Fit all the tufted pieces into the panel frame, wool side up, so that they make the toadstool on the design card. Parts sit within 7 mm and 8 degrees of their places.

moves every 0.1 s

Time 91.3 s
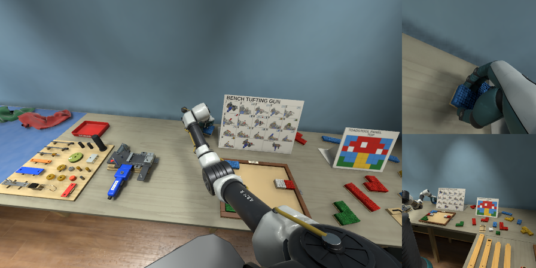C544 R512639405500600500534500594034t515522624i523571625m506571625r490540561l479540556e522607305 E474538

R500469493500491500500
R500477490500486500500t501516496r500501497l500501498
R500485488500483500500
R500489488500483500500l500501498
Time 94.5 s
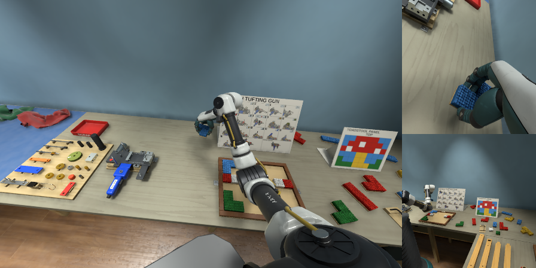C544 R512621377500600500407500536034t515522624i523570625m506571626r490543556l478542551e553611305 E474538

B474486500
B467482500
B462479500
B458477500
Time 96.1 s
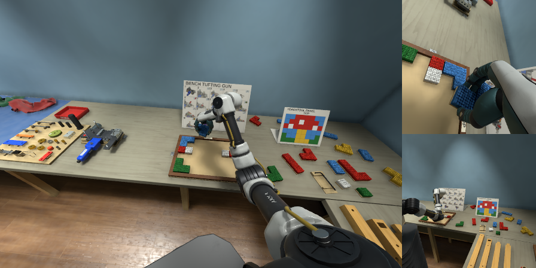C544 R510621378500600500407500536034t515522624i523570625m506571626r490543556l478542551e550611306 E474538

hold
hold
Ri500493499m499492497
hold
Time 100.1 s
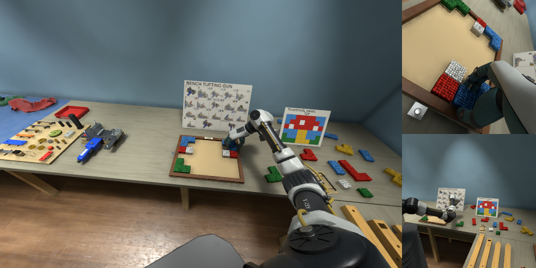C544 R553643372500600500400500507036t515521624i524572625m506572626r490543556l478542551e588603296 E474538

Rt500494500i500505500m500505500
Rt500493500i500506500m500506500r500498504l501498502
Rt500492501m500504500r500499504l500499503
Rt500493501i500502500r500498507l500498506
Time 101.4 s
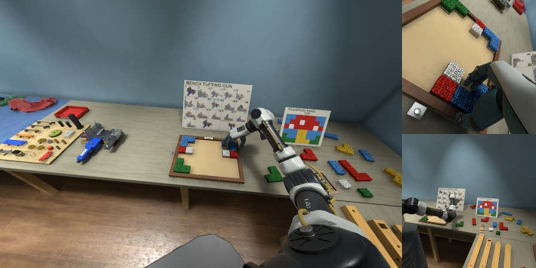C544 R554641372500600500400500506051t515512624i524578626m506578626r490540566l478539559e588602295 E474538

R499478498t500503500
R499480499
R499485499
R500491499
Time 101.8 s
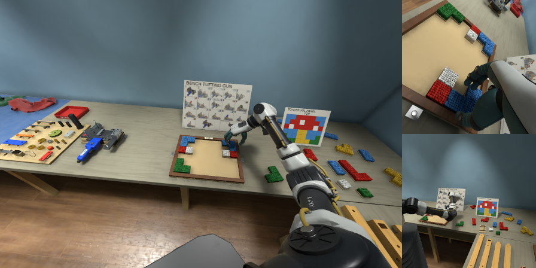C544 R553634372500600500400500507049t515514624i524578626m506578626r490540566l478539560e590599297 E474538

hold
hold
hold
B500498498
B501493491
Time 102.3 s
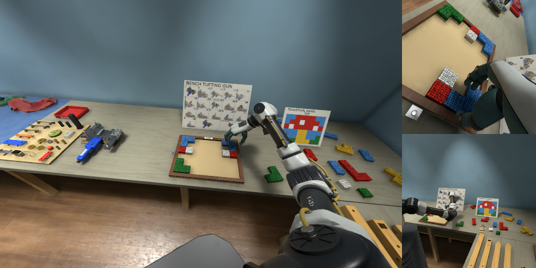C544 R554633372500600500400500507049t515515624i524578626m506578626r490540566l478539560e591598297 E474538

B503485482
B504476473
B505468464
R501499499 B506461456
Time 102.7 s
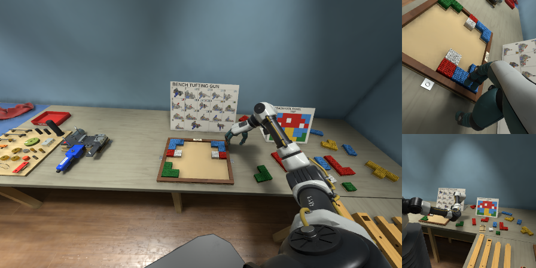C544 R555634373500600500400500507049t515515624i524579626m506578626r490540566l478539560e591598297 E474538

B507456450
B507452445
B506448440
B506445436
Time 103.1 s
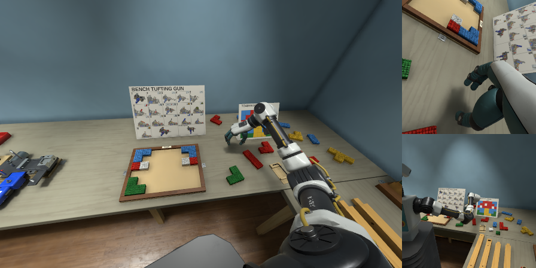C544 R554634372500600499400500507049t515515624i524579626m506578626r490540566l478539560e591598296 E474538

B507443434
B508442433
B507443434
B507446438
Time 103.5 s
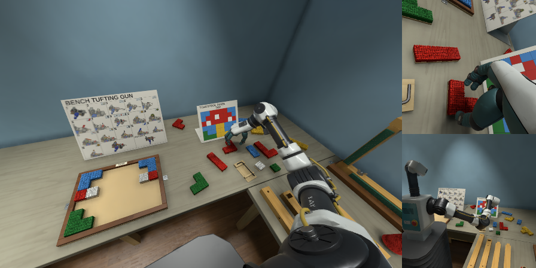C544 R554634372500600499400500507049t515515624i524579626m506578626r490540566l478539560e591598296 E474538

B507449441
B506454446
B505459452
B505464459
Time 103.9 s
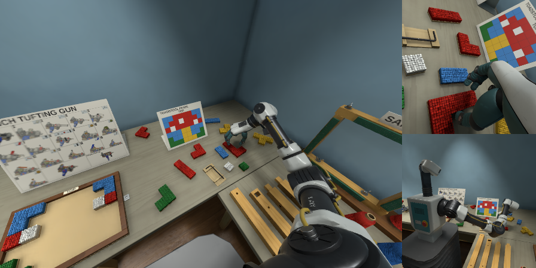C544 R553634371500600500400500507049t515515624i524579626m506578626r490540566l478539560e590598296 E474538

B505471467
B504479476
B502487485
B501495494
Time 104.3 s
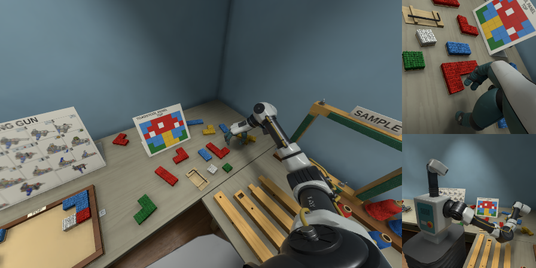C544 R553634371500600499400500507049t515515624i524579626m506578626r490540566l478539560e590598296 E474538

hold
hold
hold
hold
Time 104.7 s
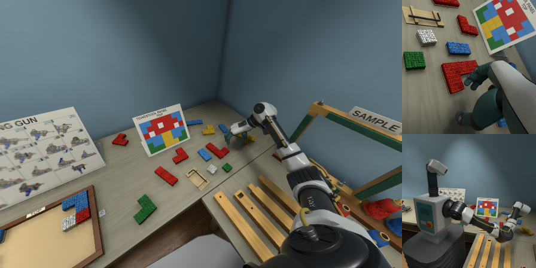C544 R554633372500600500400500507049t515515624i524579626m506578626r490540566l478539560e591598297 E474538

hold
hold
hold
R504498502500502500500
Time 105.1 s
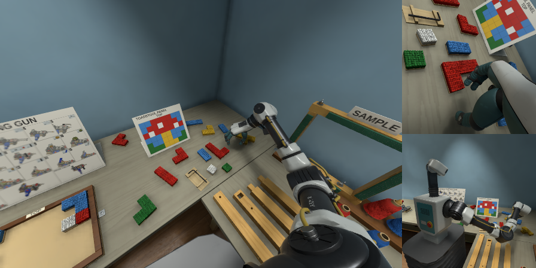C544 R553634372500600500400500507049t515515624i524579626m506578626r490540566l478539560e590598296 E474538

R510498507500505500500
R519498515500508500500
R526498520500511500500
R531499524500513500500
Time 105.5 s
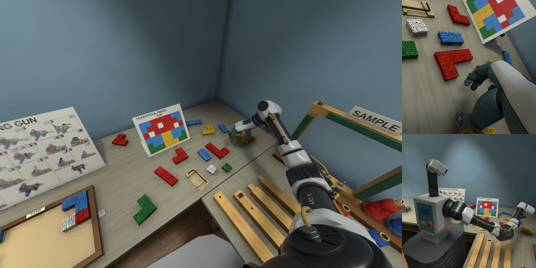C544 R561634378499600499402500518049t515515624i524579626m506578626r490540566l478539560e590596299 E474538

R532501525501514499500
R529507523501513499500
R523512518501510499500
R513514510500506500500
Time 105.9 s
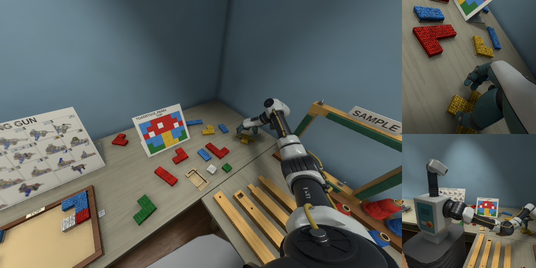C544 R573637388500600499406500535049t515515624i524579626m506578626r490540566l478539560e585593305 E474538

R505512503500503500500
R501507500
R500501498501500499500
R499498498
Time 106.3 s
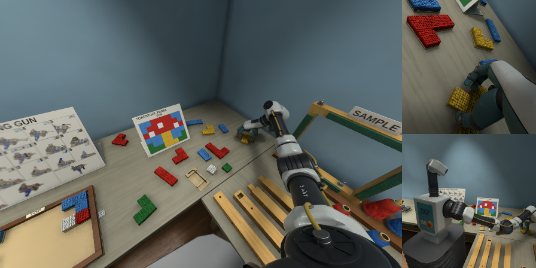C544 R575641390499600499407500538049t515515624i524579626m506578626r490540566l478539560e583594306 E474538

hold
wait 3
R499497498
hold
hold
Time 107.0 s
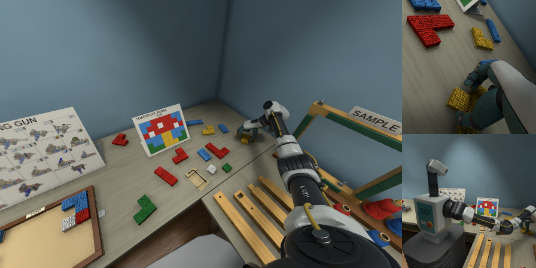C544 R575641390500600500407500538049t515515624i524579626m506578626r490540566l478539560e583594306 E474538

R499498497
hold
R499500498
R499504499500501500500
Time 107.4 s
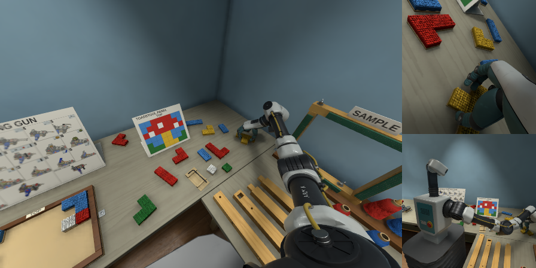C544 R575642390500600500407500538049t515515624i524579626m506578626r490540566l478539560e583594305 E474538

R499507498
R499509498
R500507498t500505500i500495500m501495500
R499504498
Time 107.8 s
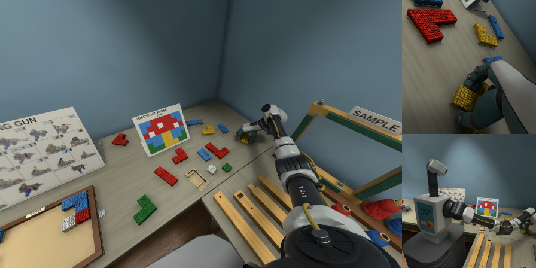C544 R575646390500600499408500539044t515517624i524576626m506576626r490540566l478539560e582595306 E474538

Rt500505500i500495500m500495500
R499499498t500504500i500494500m500494500
Rt500504500i500494500m500494500
Rt500499500i500494500m500499500
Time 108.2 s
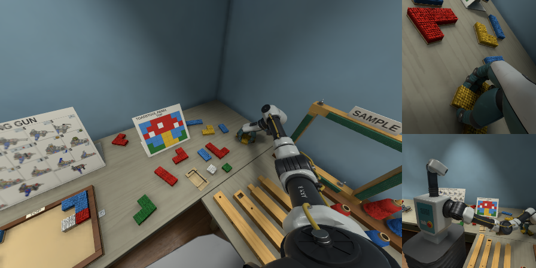C544 R575646390500600499408500538036t515519625i524570626m507570626r490540566l478539560e581595306 E474538

Rt500504499i500499499m500498499
R499497498t501512498i499497499m500496498r500500498l501500498
R499492498t501518496i499495498m500493497r500500497
R500484498i499493499r500500497l501500497
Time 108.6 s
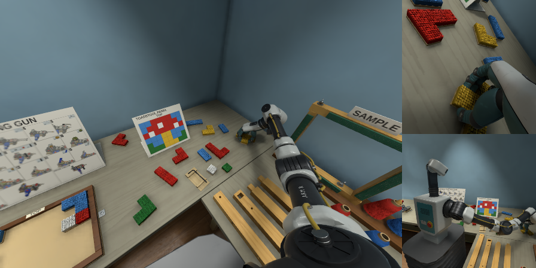C544 R575645390500600499408500538034t515521624i524570625m507570625r490540564l479539558e582595305 E474538

R499474498500501500500t501516497i499492499m499491498r500500497
R498465498500502500500i499491498r500500497l501500498
R496465498500506500500m499491497r500500497l500500498
R492471498500512500500i499492498r500500497l500500498
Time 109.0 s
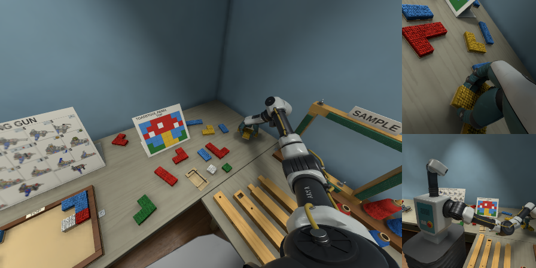C544 R574632390500600499410500544034t515521624i524569625m506570625r490540560l479539555e586593304 E474538

R488480498500516500500
R487488499500517500500m500493498r500501497l500501498
R486494499500518500500
R486497499501518500500
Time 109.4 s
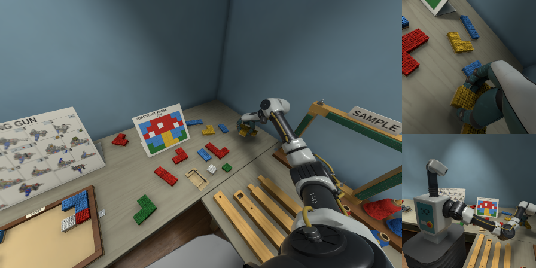C544 R568628390500600499425501566034t515521624i524569625m506570625r490541557l479540553e592594298 E474538

R486499499501518500500r499501499l500501498
R486499499500519500500
R485500499500519500500
R485499499500519500500r500501499
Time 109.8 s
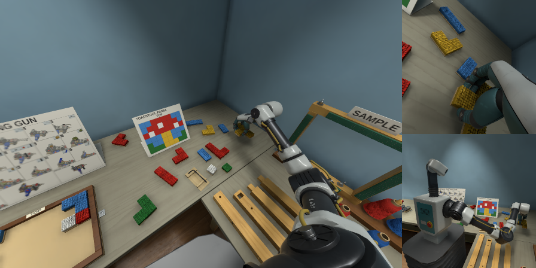C544 R562629390500600500446500584034t515521624i524569625m506570625r490542557l478541551e592599295 E474538

R486500498500519500500
R486499499500519500500
R486499499500519500500
R485499499500519500500
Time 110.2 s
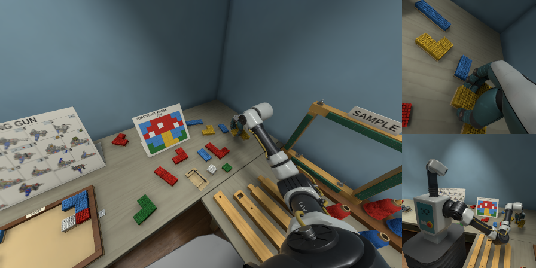C544 R556629390500600499472500596034t515521624i524569625m506570625r490542556l478541551e585607294 E474538

R486499499500519500500
R486499499500519500500
R486499499500519499500
R485499500500519499500
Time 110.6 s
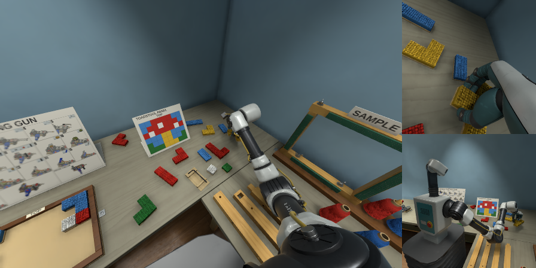C544 R550630390499600499500501600034t515521624i524569625m506570625r490542556l478541551e572614295 E474538

R485500499500518499500
R486500499500518499500
R487499499500519500500
R486499499500519500500
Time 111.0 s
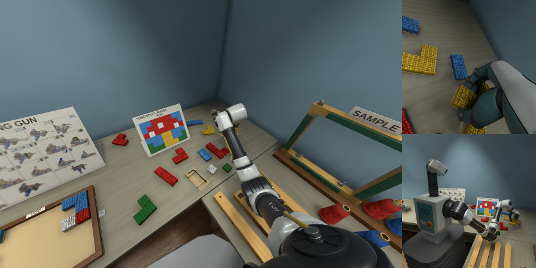C544 R545630390499600500528501596034t515521624i524569625m506570625r490542556l478541551e557618297 E474538

R486499499500519499500
R486499499500519499500
R486499499500518499500
R486500500500518500500
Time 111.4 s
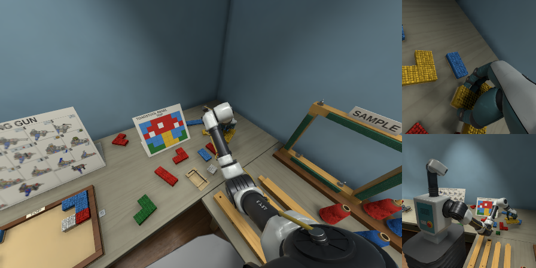C544 R540631390500600500551501586034t515521624i524569625m506570625r490542556l478541551e543618299 E474538

R486500500500519500500
R486499499500519500500
R485499499500519499500
R486499499500519499500
